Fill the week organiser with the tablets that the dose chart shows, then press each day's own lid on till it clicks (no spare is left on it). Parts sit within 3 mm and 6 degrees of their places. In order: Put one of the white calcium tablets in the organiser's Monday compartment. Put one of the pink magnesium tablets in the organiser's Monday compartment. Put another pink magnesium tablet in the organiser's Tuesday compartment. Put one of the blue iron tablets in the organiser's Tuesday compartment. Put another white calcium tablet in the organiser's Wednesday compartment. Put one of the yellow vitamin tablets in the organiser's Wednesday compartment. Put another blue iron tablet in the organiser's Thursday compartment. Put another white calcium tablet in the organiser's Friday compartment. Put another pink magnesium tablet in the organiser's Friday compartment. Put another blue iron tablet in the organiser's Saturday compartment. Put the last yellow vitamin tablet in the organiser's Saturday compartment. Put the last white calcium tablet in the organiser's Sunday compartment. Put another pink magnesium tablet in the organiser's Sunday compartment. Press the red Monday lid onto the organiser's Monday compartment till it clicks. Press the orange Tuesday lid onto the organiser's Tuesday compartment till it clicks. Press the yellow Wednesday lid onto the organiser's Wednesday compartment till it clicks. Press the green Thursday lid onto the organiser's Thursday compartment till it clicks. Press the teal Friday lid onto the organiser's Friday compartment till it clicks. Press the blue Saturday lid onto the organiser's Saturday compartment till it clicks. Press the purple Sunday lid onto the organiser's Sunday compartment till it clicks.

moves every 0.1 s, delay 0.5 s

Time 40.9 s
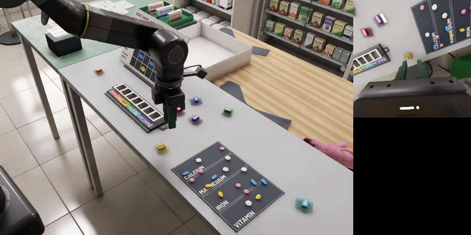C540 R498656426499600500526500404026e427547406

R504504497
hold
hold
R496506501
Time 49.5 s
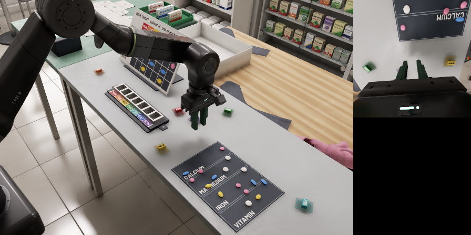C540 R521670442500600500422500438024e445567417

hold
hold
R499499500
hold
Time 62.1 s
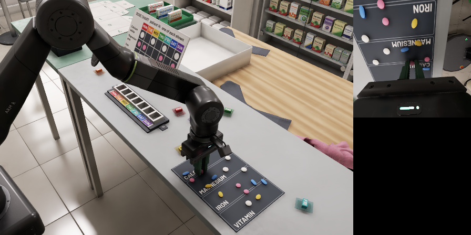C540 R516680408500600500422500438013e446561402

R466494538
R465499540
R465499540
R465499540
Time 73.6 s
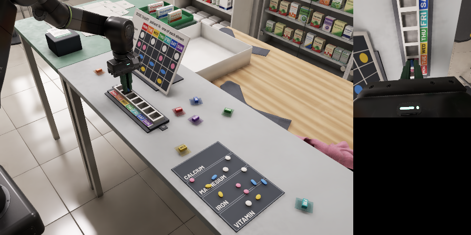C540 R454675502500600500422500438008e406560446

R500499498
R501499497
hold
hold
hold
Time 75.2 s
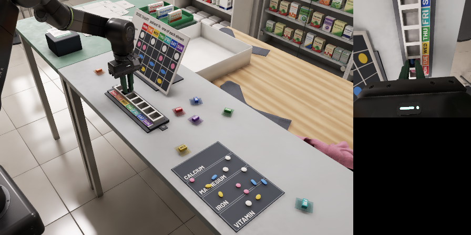C540 R454675502500600500422500438014e406559446

R538498461
R538499461
R537499461
R537499462
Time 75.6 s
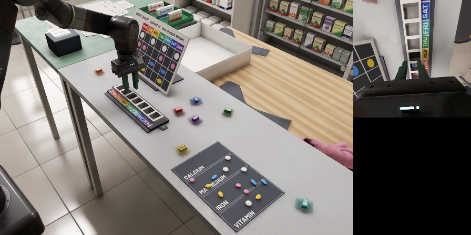C540 R461670495500600500422500438026e409557441

R538499462
R538500462
R538499461
R537499461
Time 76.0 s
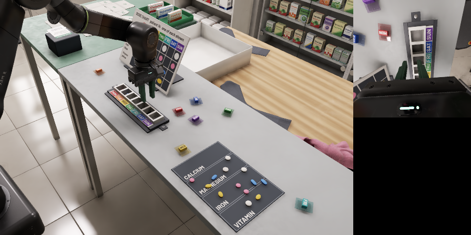C540 R478670478500600500422500438026e418556433

R537499462
R537499462
R537499462
R537499462
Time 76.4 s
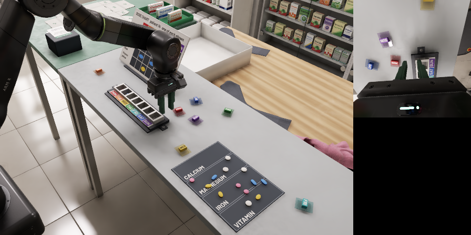C540 R495670462500600500422500438026e428558426

R537499462
R537500462
R537500463
R535501464
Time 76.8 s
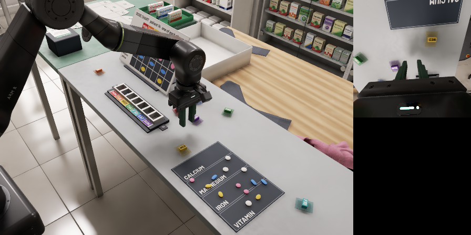C540 R511670446500600500422500438026e438561419

R531505468
R523506476
R511503489
hold
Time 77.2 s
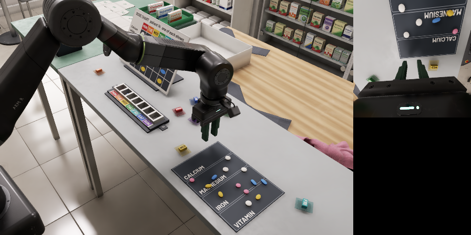C540 R528670429500600500422500438026e448568411

R498499500
hold
hold
hold
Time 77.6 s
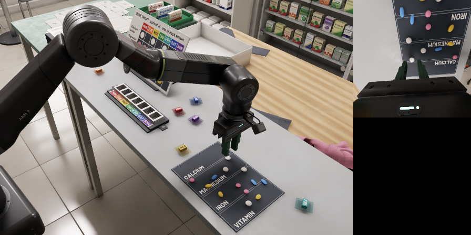C540 R538672419500600500422500438026e455575407

R498499502
hold
R498499502
hold
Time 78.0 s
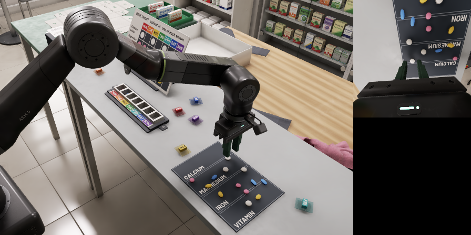C540 R538672419500600500422500438026e455575407

hold
R497506501
R495513503
R496515503
R498513501
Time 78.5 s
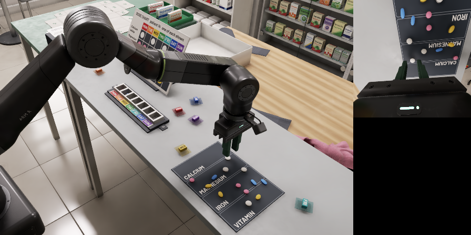C540 R538672420500600500422500438026e455575407

R499509500
R499504500
R498501500
R498500500500500500486
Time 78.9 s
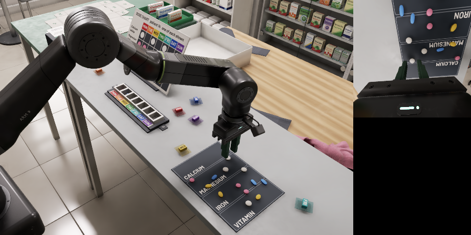C540 R537677421500600500422500438026e455576408

hold
R499499500
hold
hold
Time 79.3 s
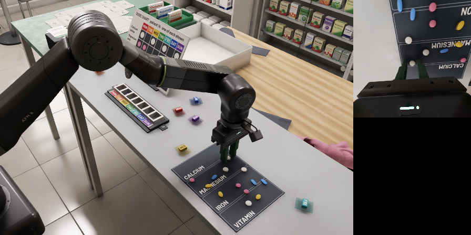C540 R537680421500600500422500438026e456577408

hold
R499499500
R499499500500500500497
hold
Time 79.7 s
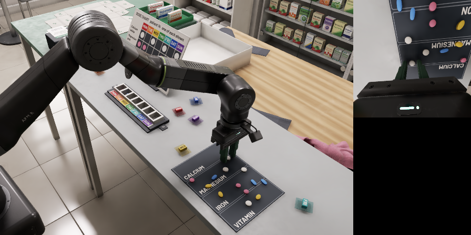C540 R537680421500600500422500438016e456577408

hold
R498489500
R496479504
R487475517
R477478530
R469485540
R466494543
R465499544
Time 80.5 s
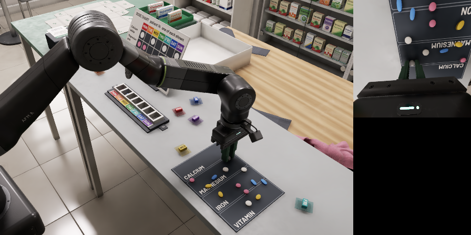C540 R537677421500600500422500438015e455575408

R464499543
R462499543
R462499542
R462500541
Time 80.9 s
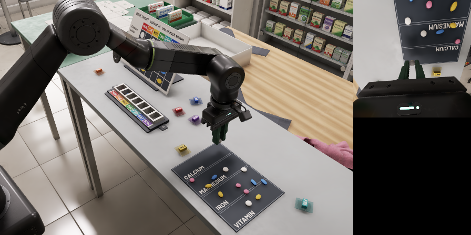C540 R525670437500600500422500438015e446568415

R461500540
R459499539
R458499538
R457499536500500500500
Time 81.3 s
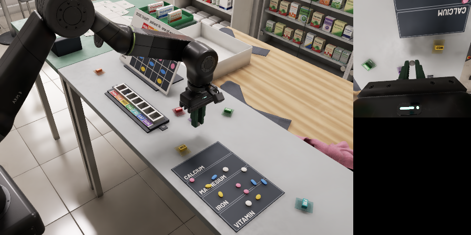C540 R511670453500600500422500438015e436563424

R456499535
R454499532
R453500529
R451501525
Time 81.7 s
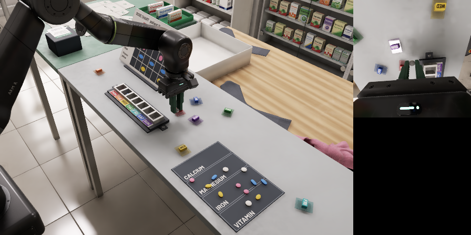C540 R494670470500600500422500438015e426560431

R452503520
R464509512
R479513506
R492510502
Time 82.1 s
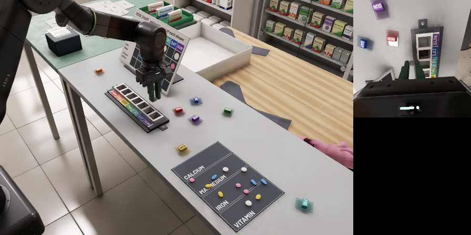C540 R475670485500600500422500438015e415557438

R498503500
hold
hold
hold
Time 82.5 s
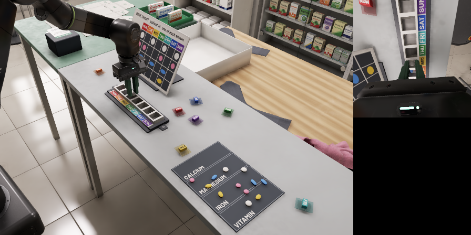C540 R458673493500600500422500438015e408556441

hold
R501499498
hold
R500499498
hold
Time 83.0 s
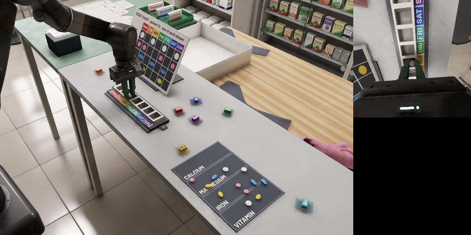C540 R456675493500600500422500438015e408557442

hold
R500500499500500500507
hold
hold
hold
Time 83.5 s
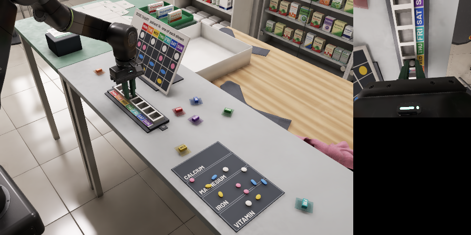C540 R457675493500600500422500438015e408556441

R500497498
R504491491
R511485482
R519487470500502500500
R526493460500504500500
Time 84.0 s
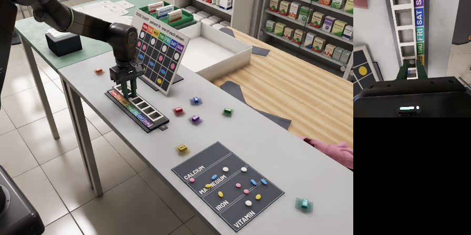C540 R457675493500600500422500438022e408557442

R529497455500506500500
R529499455500507500500
R529500455500507499500
R529499455500506499500
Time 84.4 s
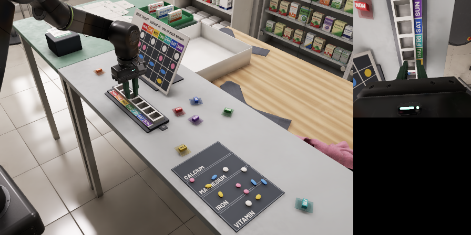C540 R461671486500600500421500439022e409553436

R529499455500506500500
R529499455500506500500
R529499455500507500500
R528499455499507500500
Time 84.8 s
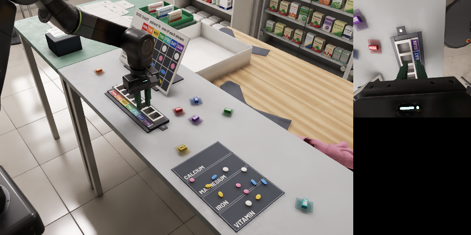C540 R474670467500600500415500447022e416551427

R529500455499506500500
R529500456500506499500
R529499456500506499500
R528498456500507499500
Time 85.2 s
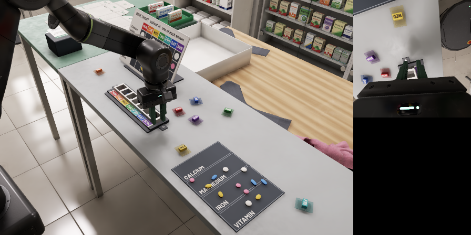C540 R487670447500600501411500455022e424550418

R528499455499507500500
R528499455499506500500
R529500456500506500500
R528499456500506500500
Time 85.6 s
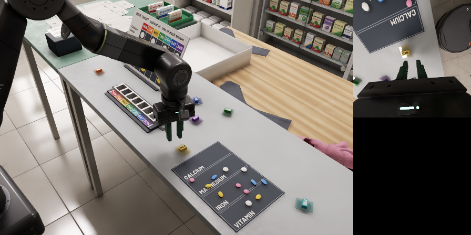C540 R500670428500600500407500463022e432552410

R528499456500506499500
R528500457499506499500
R525504461
R520507468500502500500
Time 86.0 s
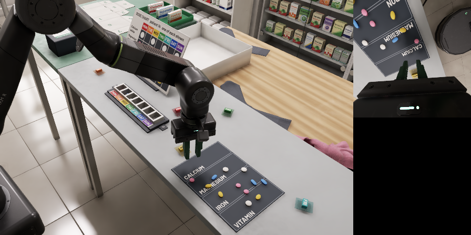C540 R513670409500600500404500473022e440555401

R511504482
hold
hold
hold
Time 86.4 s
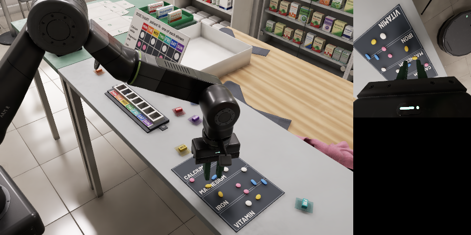C540 R526671391500600500402500480022e448561392

hold
hold
R498499500
R498499501
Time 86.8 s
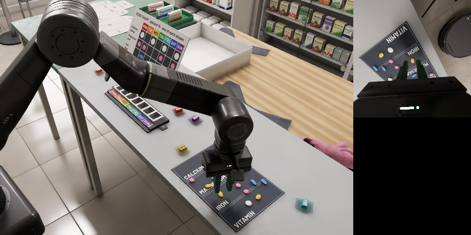C540 R529672386500600500402500481022e451563390

R498499501
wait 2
R498506502500498500500
R498513504500495500500
R498516503
R498513501
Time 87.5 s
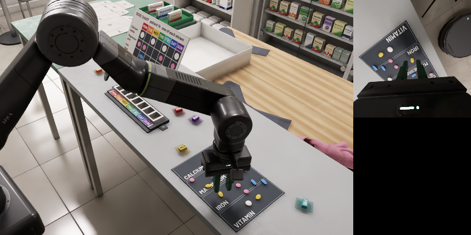C540 R528672386500600500402500481022e450563390

R498508500
R499504500
hold
R499500500
R499499500500500499487
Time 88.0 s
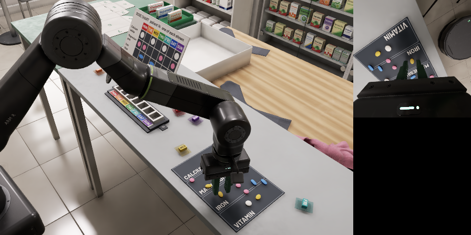C540 R528678387500600500403500477022e453566391

hold
R499499500
hold
hold
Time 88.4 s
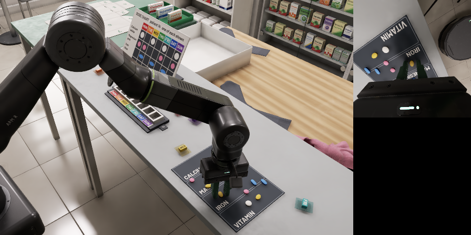C540 R528680387500600500403500477022e453567391

hold
hold
R498499500500500500497
hold
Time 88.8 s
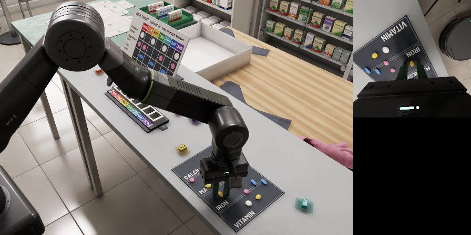C540 R528680387501600500403501477019e453566391

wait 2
R499490501
R496480503
R485475514500499500500
R473477525500497500500
R466485534500496500500
R463494538500495500500
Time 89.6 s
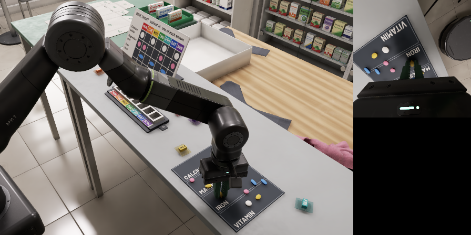C540 R528680387500600500403500477010e452566391

R461499540500494500500
R462499540500494500500
R462499540500494500500
R463500541500495500500
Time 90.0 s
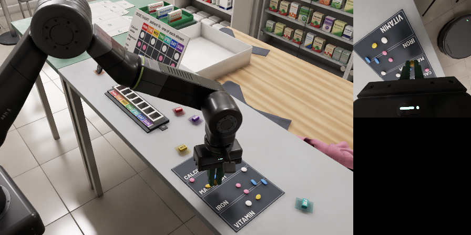C540 R520670395501600500403501474010e443557395

R464499542500495501500
R465499542500494501500
R465499542500494500500
R466500543501494500500
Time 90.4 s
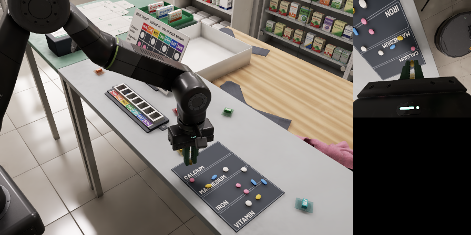C540 R504670412501600500406501466010e433550403

R468499544501494500500
R469499545500494500500
R470500546500495500500
R472500547501495501500
